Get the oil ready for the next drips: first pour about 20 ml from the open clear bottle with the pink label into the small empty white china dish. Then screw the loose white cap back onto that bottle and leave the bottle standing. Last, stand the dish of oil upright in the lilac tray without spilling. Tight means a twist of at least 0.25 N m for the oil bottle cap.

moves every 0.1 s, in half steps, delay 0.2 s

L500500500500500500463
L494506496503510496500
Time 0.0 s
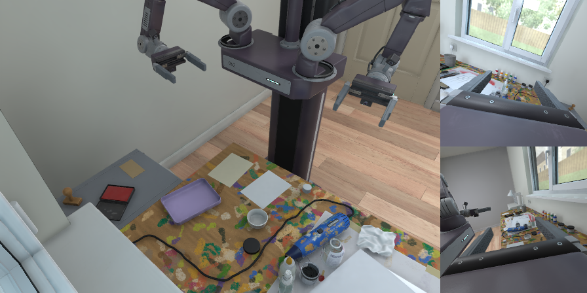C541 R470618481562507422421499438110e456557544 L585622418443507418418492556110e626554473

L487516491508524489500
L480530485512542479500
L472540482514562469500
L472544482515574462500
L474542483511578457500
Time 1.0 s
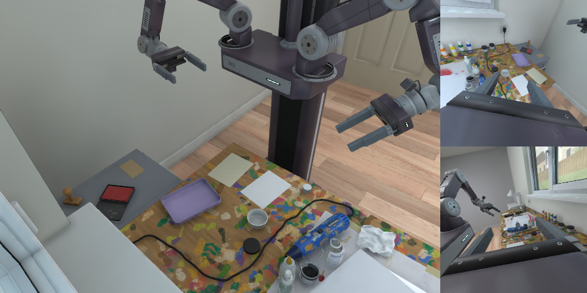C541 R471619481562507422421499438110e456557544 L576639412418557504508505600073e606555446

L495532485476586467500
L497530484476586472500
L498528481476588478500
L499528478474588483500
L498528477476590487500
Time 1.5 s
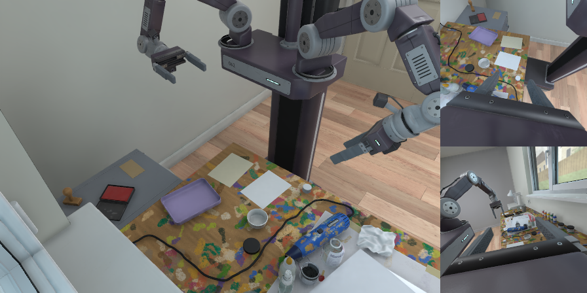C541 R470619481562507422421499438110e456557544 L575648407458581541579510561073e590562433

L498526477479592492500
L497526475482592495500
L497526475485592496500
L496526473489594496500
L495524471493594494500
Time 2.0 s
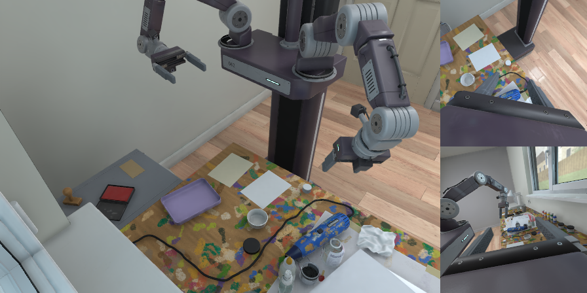C541 R470619481562507422421499438110e456557544 L574655400502590543598508480073e574567428

L494524469495594494500
L494526468497594493500
L495526467498594490500
L495526465499594487500
L491526462499592483500
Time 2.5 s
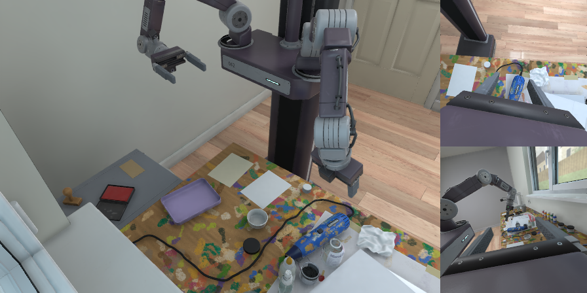C541 R470619481562507422421499438110e456557544 L572662392534591525555502416073e562568429

L489528459496592482500
L489530457495592480500
L486532456492592477500
L482536453488592479500
L478540453487588482500
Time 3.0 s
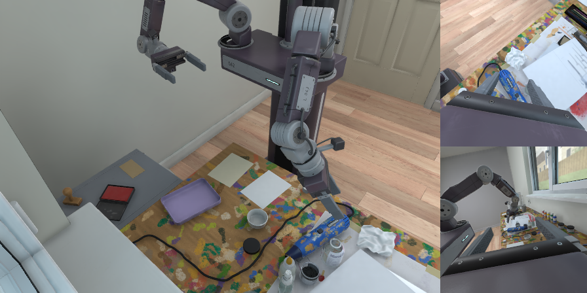C541 R470619481562507422421499438110e456557544 L569671379554581479465499406073e549568433

L474544455487584482500
L473546462490564487500
L479544470493536494500
L491528480496514500500
L498510492
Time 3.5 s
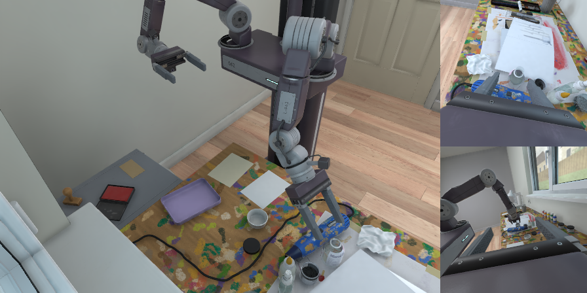C541 R470619481562507422421499438110e456557544 L563683368539571442416501446073e546575431

hold
hold
hold
hold
L503498501
hold
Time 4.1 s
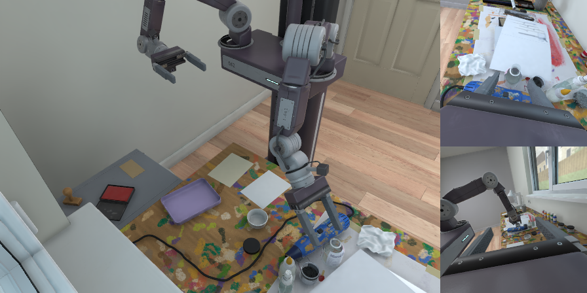C541 R470619481562507422421499438110e456557544 L562684367538571440415500447073e547577430

L504496503
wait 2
L502502499
L506512493
L512524483
L517534474
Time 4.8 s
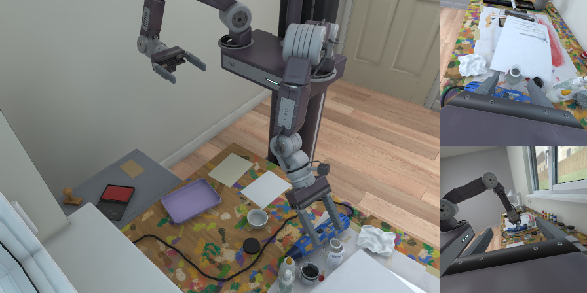C541 R470619481562507422421499438110e456557544 L563684367538571440415500447073e547578429

L521540470
L519538474
L516532477
L512524483
L510516489
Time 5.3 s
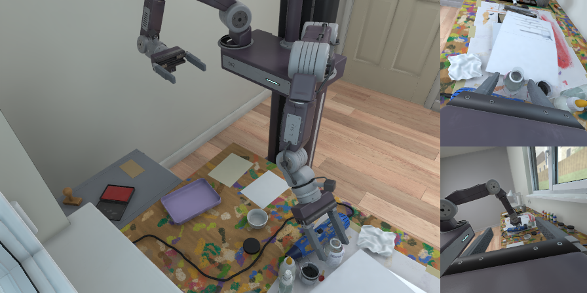C541 R470619481562507422421499438110e456557544 L567694360538571441416500446073e551589425

L505508496
hold
L500498500
hold
L501498502500498500472
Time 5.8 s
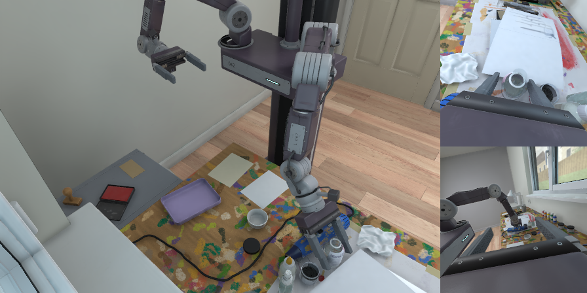C541 R470619481562507422421499438110e456557544 L569697358538571440415500447073e552592424

hold
hold
hold
hold
L501498502500502500494
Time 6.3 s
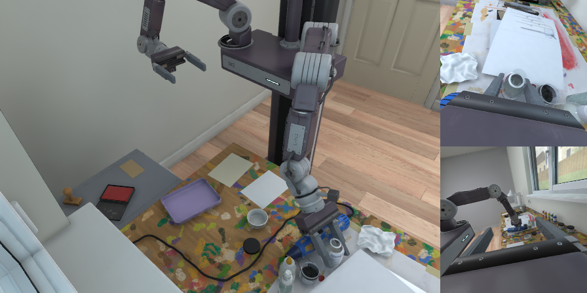C541 R470619481562507422421499438110e456557544 L569697358538571441416500446050e552592424

hold
hold
hold
hold
hold
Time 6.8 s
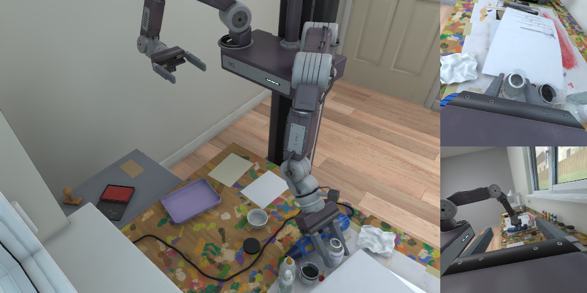C541 R470619481562507422421499438110e456557544 L569697358538571440415500447049e552592424

L499498503
hold
hold
hold
L501478502
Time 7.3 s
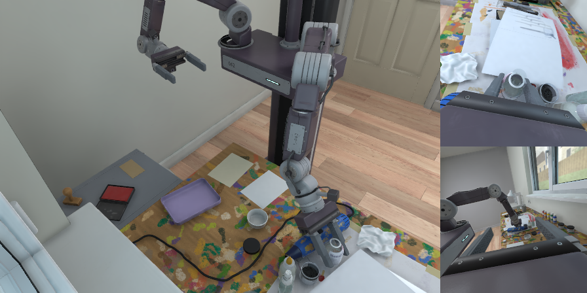C541 R470619481562507422421499438110e456557544 L568697358538571440415500447049e552592424

L501456502
L497436504500498500500
L492428511502496504500
L475430523508494507500
L459442535513492514500
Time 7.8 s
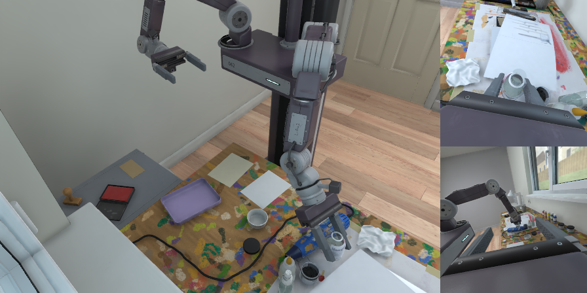C541 R470619481562507422421499438110e456557544 L567686358537572441416499446049e552581427

L437464549521488521500
L417484563528484527500
L403500572531482529500
L400510574532482531500
L400518574533482533500
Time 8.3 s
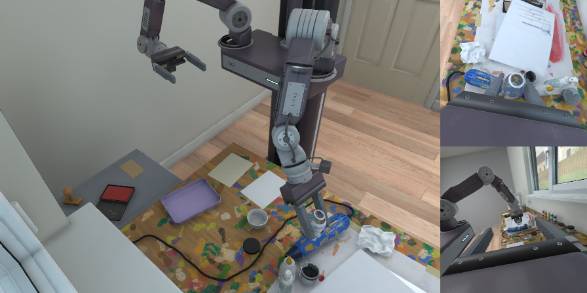C541 R470619481562507422421499438110e456557544 L550678372529587460423496436049e547568434

L398520574532482536500
L398524574532484536500
L400528574532484536500
L401534571534482535500
L406536568535482537500
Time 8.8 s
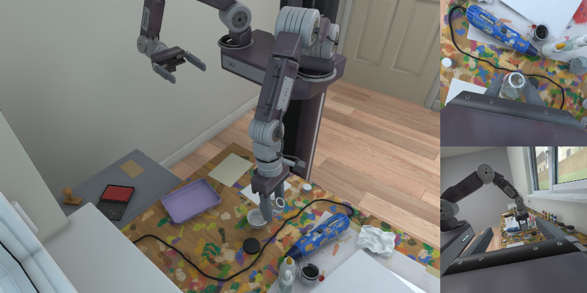C541 R470619481562507422421499438110e456557544 L524684390505599489436495423049e542570435

L418540561534486539500
L434542547532490540500
L456536529526494536500
L476528516518496529500
L492516506510498517500
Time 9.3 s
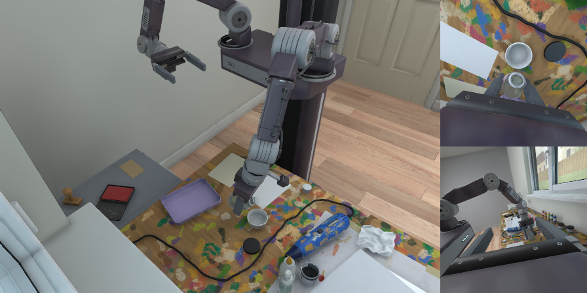C541 R470619481562507422421499438110e456557544 L505694404474595517446500416049e542582430

hold
hold
L500498504
hold
L501498502
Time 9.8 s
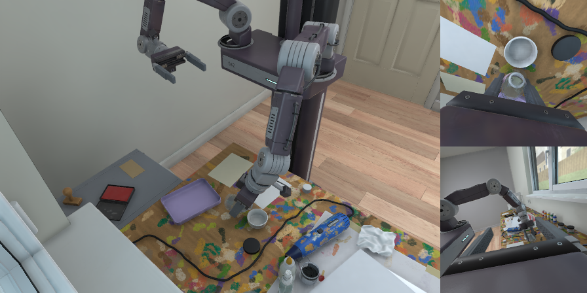C541 R470619481562507422421499438110e456557544 L504697404467592521446500416049e544586428

hold
hold
hold
hold
hold
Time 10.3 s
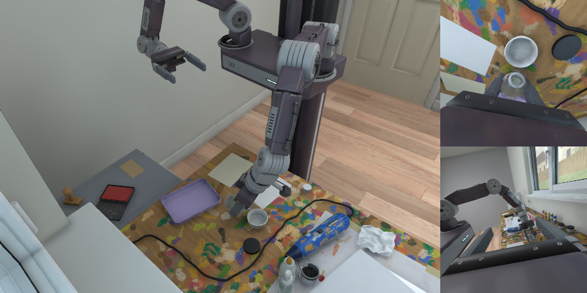C541 R470619481562507422421499438110e456557544 L503697405467592521446500416049e544586428

hold
hold
L501498502501500502500
L499498503504500509500
L498498505509500515500
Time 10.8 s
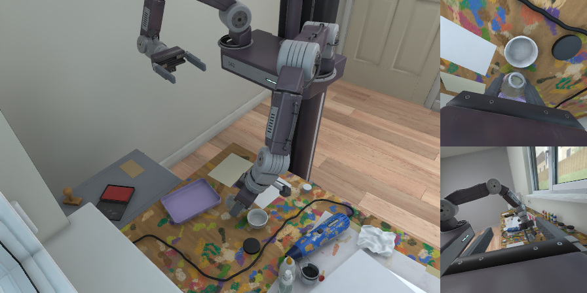C541 R470619481562507422421499438110e456557544 L503697405467592521446500416049e544586428

L498496505512500521500
L498496505512502521500
L499496503510502517500
L499498503508500512500
L499498503506498508500
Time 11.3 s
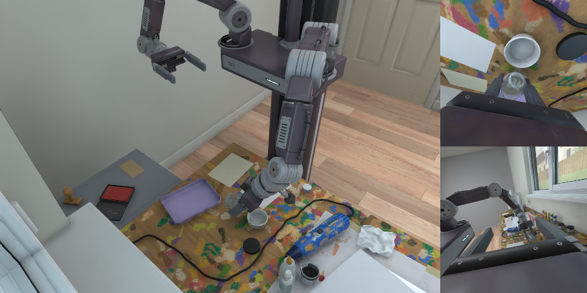C541 R470619481562507422421499438110e456557544 L503696405454583530445499416049e549592425

L500496504503500507500
L499496503503500505500
L500496504503500505500
L502498504504500505500
L501496502504500505500
